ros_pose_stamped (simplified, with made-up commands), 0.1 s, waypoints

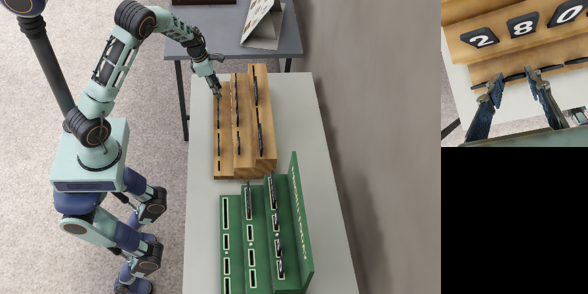R 430 388 90, 34 0 -94, 1 -100 0, 43. Base. Camera 447 -860 1310, 0 61 -79, 100 -1 -1
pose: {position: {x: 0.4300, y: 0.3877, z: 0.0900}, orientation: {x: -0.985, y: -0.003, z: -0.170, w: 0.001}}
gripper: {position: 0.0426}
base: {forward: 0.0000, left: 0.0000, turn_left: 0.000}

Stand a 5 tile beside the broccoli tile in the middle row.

pose: {position: {x: 0.4310, y: 0.3857, z: 0.1330}, orientation: {x: -0.986, y: -0.003, z: -0.169, w: 0.001}}
gripper: {position: 0.0369}
base: {forward: -0.0001, left: 0.0001, turn_left: 0.000}
